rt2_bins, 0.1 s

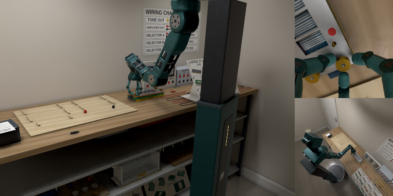R 513 -183 59, 0 1 -100, -31 95 1, 30, tips 0 -23 153, 20 12 153, -20 12 153. Base. Camera -476 1026 503, 57 -77 -29, -80 -60 2

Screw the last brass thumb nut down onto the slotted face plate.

0 128 128 127 128 127 167 203 128 128 128 128 128 128 128 128 128 128 128 128
